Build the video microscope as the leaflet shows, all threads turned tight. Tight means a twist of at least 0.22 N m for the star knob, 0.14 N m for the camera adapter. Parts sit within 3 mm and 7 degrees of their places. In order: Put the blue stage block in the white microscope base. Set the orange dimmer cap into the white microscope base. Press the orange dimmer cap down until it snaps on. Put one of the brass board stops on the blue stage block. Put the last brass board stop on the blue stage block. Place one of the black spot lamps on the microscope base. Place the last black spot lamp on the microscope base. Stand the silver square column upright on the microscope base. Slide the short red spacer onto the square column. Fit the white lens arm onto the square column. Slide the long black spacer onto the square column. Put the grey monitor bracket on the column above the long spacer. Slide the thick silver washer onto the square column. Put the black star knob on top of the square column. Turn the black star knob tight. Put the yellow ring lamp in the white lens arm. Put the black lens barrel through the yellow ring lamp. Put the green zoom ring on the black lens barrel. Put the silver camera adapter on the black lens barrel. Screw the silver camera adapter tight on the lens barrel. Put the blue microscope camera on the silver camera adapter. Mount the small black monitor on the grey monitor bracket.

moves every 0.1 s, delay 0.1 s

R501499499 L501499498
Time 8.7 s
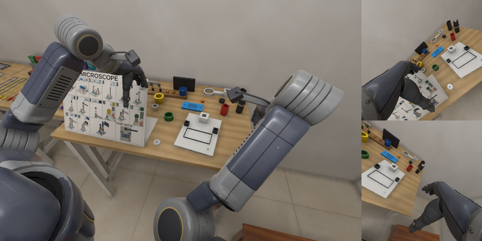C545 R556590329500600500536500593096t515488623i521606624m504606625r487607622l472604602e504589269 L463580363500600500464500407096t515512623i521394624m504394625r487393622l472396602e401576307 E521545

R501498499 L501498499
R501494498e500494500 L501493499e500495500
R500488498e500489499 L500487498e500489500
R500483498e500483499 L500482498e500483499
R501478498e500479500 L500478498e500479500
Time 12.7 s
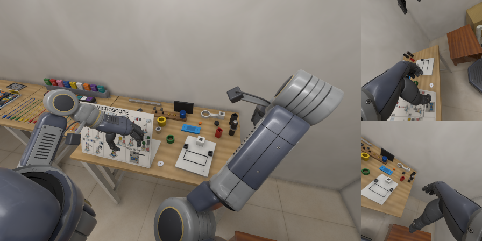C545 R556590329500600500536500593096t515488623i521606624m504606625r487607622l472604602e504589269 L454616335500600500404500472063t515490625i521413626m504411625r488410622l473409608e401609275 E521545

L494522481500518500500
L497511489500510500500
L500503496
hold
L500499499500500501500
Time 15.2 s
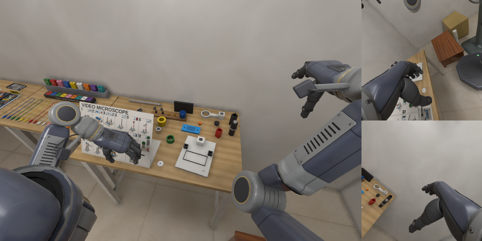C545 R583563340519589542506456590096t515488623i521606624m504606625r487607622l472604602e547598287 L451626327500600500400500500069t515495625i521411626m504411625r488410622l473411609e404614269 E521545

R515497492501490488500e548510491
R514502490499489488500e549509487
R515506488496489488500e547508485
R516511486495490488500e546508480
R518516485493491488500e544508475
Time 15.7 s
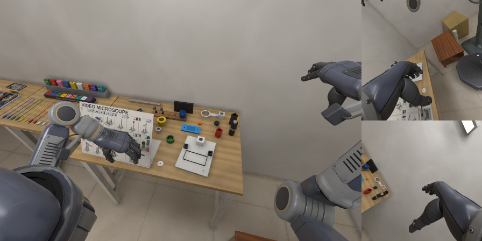C545 R592563336531584545478460589096t515488623i521606624m504606625r487607622l472604602e573603282 L451626327500600500400500500069t515495625i521411626m504411625r488410622l473411609e404614269 E521545

R520520483491492489500e542507472
R522523481490492490500e539507469
R523526479489492491500e536507465
R522528477488493492500e533506462
R521531475488493494500e529506461
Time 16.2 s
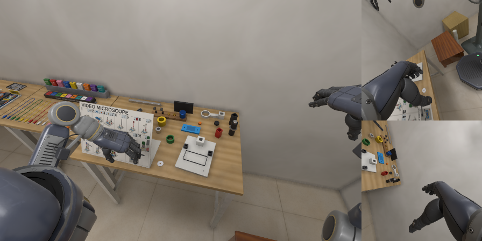C545 R602575327541584536460481589096t515488623i521606624m504606625r487607622l472604602e595608266 L450626327500600500400500500069t515495625i521411626m504411625r488410622l473411609e403614269 E521545

R519533473487493496500e524507460
R517533471487493498500e520505459
R515533468488494500500e516504457
R512533467488494502500e512505458
R509532466488494503500e509504459
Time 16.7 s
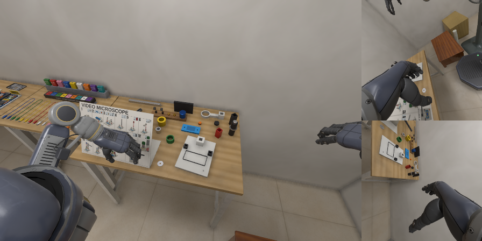C545 R613595310543588520447507584096t515488623i521606624m504606625r487607622l472604602e608611243 L450626327500600500400500500069t515495625i521411626m504411625r488410622l473411609e403614269 E521545

R506531466489494505500e505504460
R503529466491494507500e502504462
R501527467492495508500e499503464
R498524468492495508500e497502466
R496521470493496508500e495502469
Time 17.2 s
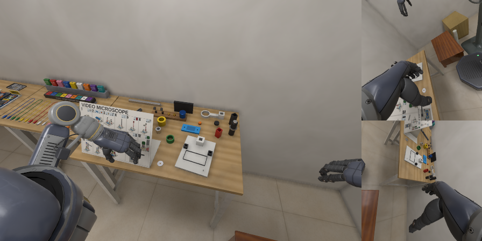C545 R614610294532594509437515576096t515488623i521606624m504606625r487607622l472604602e610613222 L450626327500600500400500500069t515495625i521411626m504411625r488410622l473411609e403614269 E521545

R494520471495496509500e494503471 L500500499
R493517474496497509500e493503473
R492514476497497509500e492502477
R492512478497497508500e491501479
R492511481498498508500e491501482
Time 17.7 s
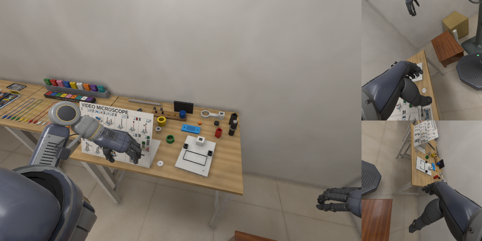C545 R610621279516599502430510570096t515488623i521606624m504606625r487607622l472604602e606615206 L451626327500600500400500500069t515495625i521411626m504411625r488410622l473411609e403614269 E521545

R491509484499499507500e492501484
R492507486499499506500e493501487
R493504488499499505500e494501490
R494503490500499505500e495501492
R496503493500499504500e496501493
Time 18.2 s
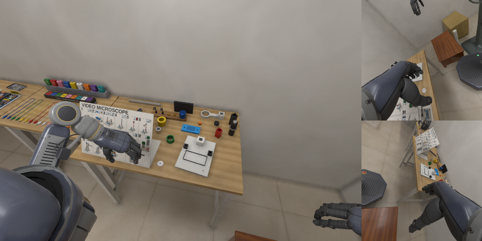C545 R606626270503600500427503568096t515488623i521606624m504606625r487607622l472604602e601616198 L451626327500600500400500500069t515495625i521411626m504411625r488410622l473411609e403614269 E521545

R497502495e498500496
R498501497500500501500e499500498
hold
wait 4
R499499498
hold
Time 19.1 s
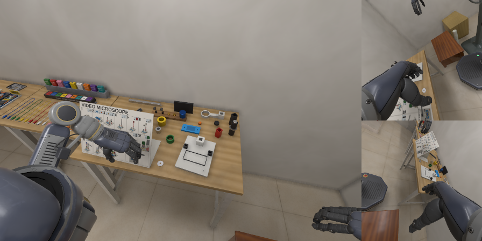C545 R604626269500600500426500568096t515488623i521606624m504606625r487607622l472604602e600616196 L451626327500600500400500500069t515495625i521411626m504411625r488410622l473411609e403614270 E521545

R500499498
hold
hold
R497490509 L506490505
R494479519e524482509 L513479511
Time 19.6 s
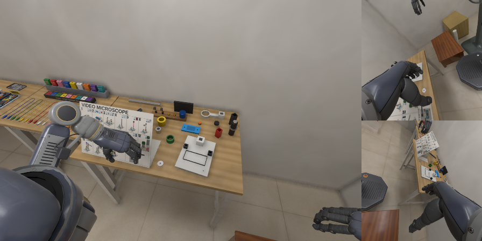C545 R604626269500600500426500568096t515488623i521606624m504606625r487607622l472604602e600616196 L451626328500600500400500500069t515495625i521411626m504411625r488410622l473411609e403614270 E521545

R491471528e534471513 L519470517e491478534
R490467532e535470522 L522466520e486465538
R489464533e531472531 L523464521e489463539
R489465532501499500500e526474533 L522465519e498468538
R491471526e519478528 L518471514
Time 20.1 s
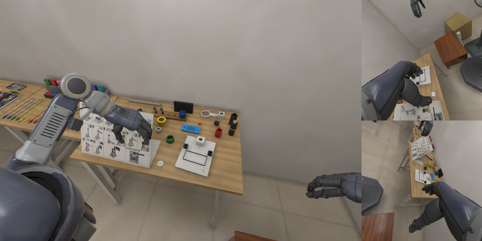C545 R599609285500600499426501567096t515488623i521606624m504606625r487607622l472604602e616602206 L462609338500600500400500500069t515495625i521411626m504411625r488410622l473411609e398600287 E521545

R494479518 L513479510
R497489508 L507488505
hold
hold
hold
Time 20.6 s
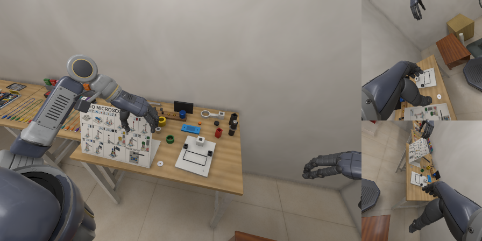C545 R597601292500600500426500567096t515488623i521606624m504606625r487607622l472604602e622595215 L467601342500600500400500500069t515495625i521411626m504411625r488410622l473411609e399592297 E521545

hold
hold
hold
R500500499 L499500498
hold
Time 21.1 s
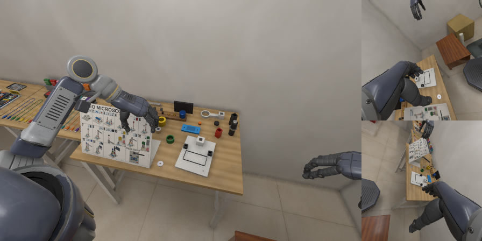C545 R597602292500600500426500567096t515488623i521606624m504606625r487607622l472604602e622595215 L467601342500600500400500500069t515495625i521411626m504411625r488410622l473411609e399592297 E521545

hold
hold
hold
B502501500
B508504500
B517508500
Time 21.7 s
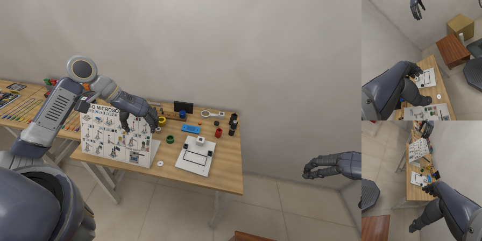C545 R597602292500600500426500567096t515488623i521606624m504606625r487607622l472604602e622595215 L467601342500600500400500500069t515495625i521411626m504411625r488410622l473411609e399592297 E521545

B527512500
B535515500
B542518500
B547521500
B551523500
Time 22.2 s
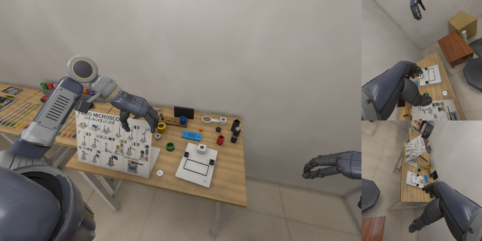C545 R597602293500600500426500567096t515488623i521606624m504606625r487607622l472604602e622595216 L467601342500600500400500500069t515495625i521411626m504411625r488410622l473411609e399592298 E521545

B553524500
B555524500
B554524500
B552523500
B549521501
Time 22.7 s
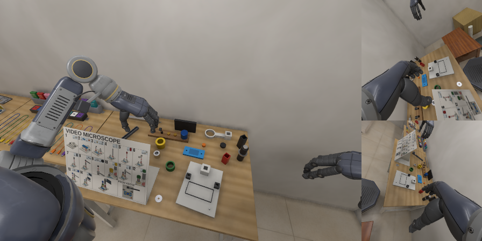C545 R597602292500600500426500567096t515488623i521606624m504606625r487607622l472604602e622595215 L467601342500600500400500500069t515495625i521411626m504411625r488410622l473411609e399592297 E521545

B545519501
B538517500
B531514499
B523510500
B514506500
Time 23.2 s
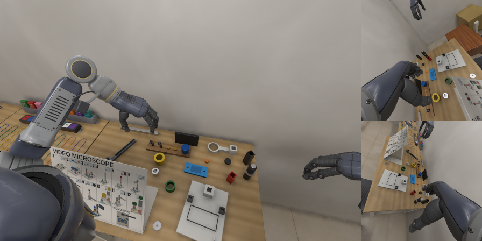C545 R597602291500600500426500567096t515488623i521606624m504606625r487607622l472604602e622595215 L467601341500600500400500500069t515495625i521411626m504411625r488410622l473411609e399592297 E521545

hold
hold
hold
hold
hold
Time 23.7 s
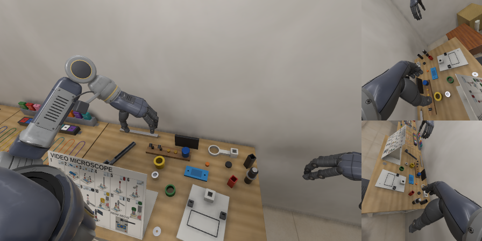C545 R597602291500600500426500567096t515488623i521606624m504606625r487607622l472604602e622595214 L467601341500600500400500500069t515495625i521411626m504411625r488410622l473411609e399592297 E521545

hold
hold
hold
hold
hold
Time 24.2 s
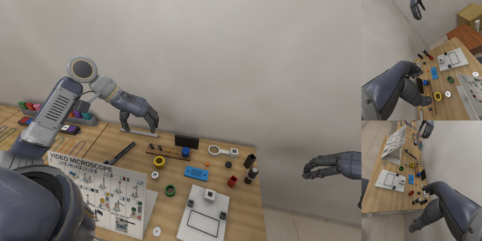C545 R597602292500600500426500567096t515488623i521606624m504606625r487607622l472604602e622595215 L467601342500600500400500500069t515495625i521411626m504411625r488410622l473411609e399592297 E521545

E497502
E479515
E452535
E429553
E423557
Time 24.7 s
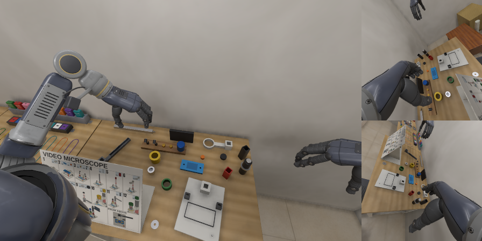C548 R592601300500600500421500561096t515488623i521606624m504606625r487607622l472604602e623594225 L458600340500600500400500492069t515495625i521411626m504411625r488410622l473411609e394591290 E517548

E440545
hold
hold
hold
hold
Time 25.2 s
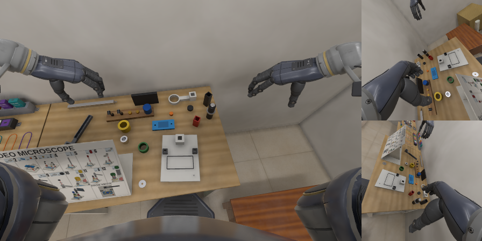C560 R569597325500600500407500536096t515488623i521606624m504606625r487607622l472604602e619590262 L429596326500600500406500465069t515495625i521411626m504411625r488410622l473411609e382587260 E500560

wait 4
Ri501500500r500489501l500498501
Ri502500500m501500500r500458494l502476507
Ri502500500m502500500r502437467l506446496
Rm502500500r503450448l507440468
Rl505463455
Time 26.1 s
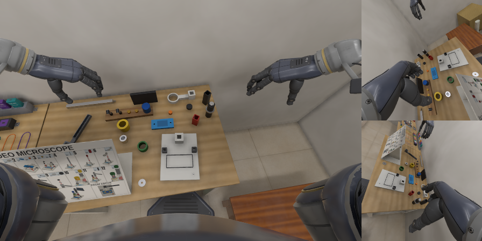C561 R569597326500600500407500536096t515488623i523605624m505606625r487576620l473588608e619590263 L429596326500600500407500464069t515495625i521411626m504411625r488410622l473411609e382587260 E500560

Rl501490465
Rl500500486
Rt500501500i500498501m500499500r500501495l500501494
R493505501500502500500t500509501i500488501m500491500
R483514504500506500500t500511501i500486501m500488500
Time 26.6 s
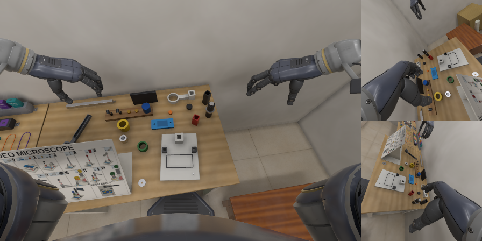C561 R569597326500600500407500536096t515488623i523605624m506606625r490539569l479538562e619590263 L429596326500600500407500464069t515495625i521411626m504411625r488410622l473411609e382587260 E500560

R472523507500510500500t500513501i501489500m500488500
R464529509500512500500t500505500i501497500m500495500
R461531510500513500500m500499500
R461532511501514500500t500507500i500496500m500496500r500500499l500500499e485517507
R461532510501514500500t500502500i500501500m501500500r500500499l501500500e484517508
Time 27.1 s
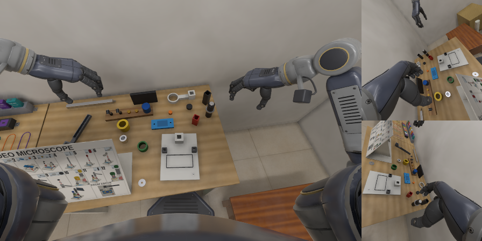C561 R553610330500600499415501552076t515501624i524591626m506593625r490540566l479539560e613598265 L429596326500600500407500464069t515495625i521411626m504411625r488410622l473411609e382587260 E500560

R461532510501513500500t500508500i499498500m500496500l500500499e482518510
R461532510501513501500t500498500i500501500m500499500r500500501l500500501e479518512
R461532511501514501500
R461533511501514500500
R461533511500514500500
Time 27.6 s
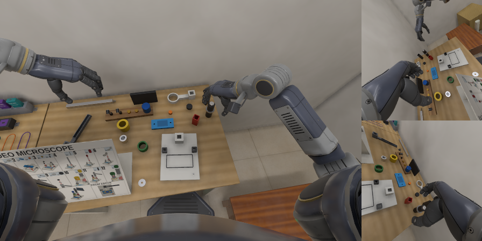C561 R534626336500600500429500570069t515506624i524589626m506590625r490540566l479539560e603608271 L429596326500600500407500464069t515495625i521411626m504411625r488410622l473411609e382587260 E500560

R461533510500514500500
R462533511501514500500
R462533511501514500500
R462533511501514500500e467508516
R462533511501514500500r500500499e467504518
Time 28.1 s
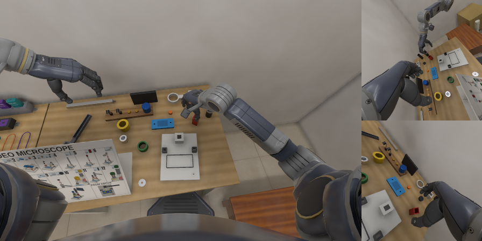C561 R510645343500600500452500588072t515503624i524590626m506590625r490540567l479539560e586616279 L429596326500600500407500464069t515495625i521411626m504411625r488410622l473411609e382587260 E500560

R462533511501514500500
R462533511500514500500
R462532511500514500500
R463532512501514500500
R465534511501514501500
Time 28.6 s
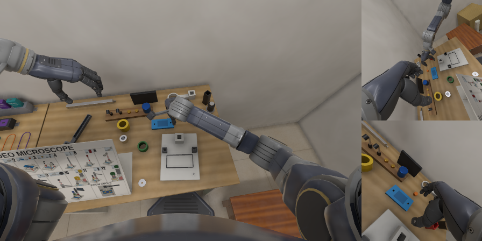C561 R489664349500600499476501597072t515503624i524590626m506590625r490540566l479539560e566617288 L429596326500600500407500464069t515495625i521411626m504411625r488410622l473411609e382587259 E500560

R474532508501511501500e464492512
R488528505
R498519502501502500500
hold
hold
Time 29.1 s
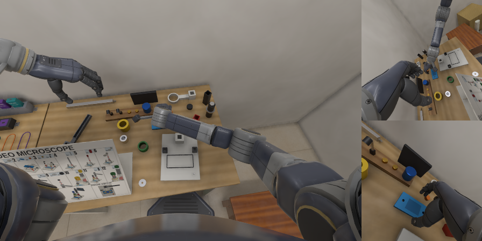C561 R478680353500600500490500600072t515503624i524590626m506590625r490540566l479539560e552615293 L429596325500600500407500464069t515495625i521411626m504411625r488410622l473411609e383587259 E500560

R501499499
hold
R500503500
R501509501499500500500
R501514501
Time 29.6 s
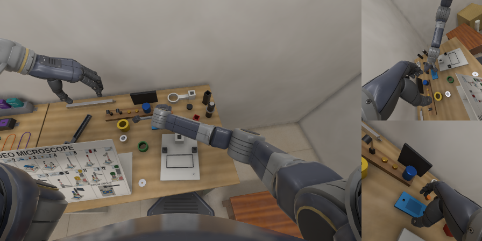C561 R477680353500600501491499600072t515503624i524590626m506590625r490540566l479539560e551615293 L429596326500600500407500464069t515495625i521411626m504411625r488410622l473411609e382587259 E500560

R501518500t500501500i500501500m500499500
R501517499t500509500i500492500m500495500
R501513499t500505500i500490500
R501507499t500504500m500495500
Rt500504500m500495500
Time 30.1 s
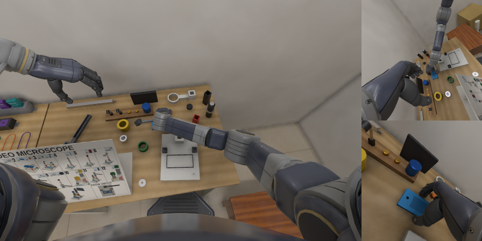C561 R477689354500600500490500600061t515509624i524583626m506586625r490540566l479539560e548615292 L429596326500600500407500464069t515495625i521411626m504411625r488410622l473411609e382587259 E500560

R501500499m500495500
Rt500502500i500498500m500499500l500500499
Rt500510499i499494499m500496499r500501498l500500498
Rt501518498i499490499m500493499r500500497l501500497
Rt501521497i499488498m500491498r500500497
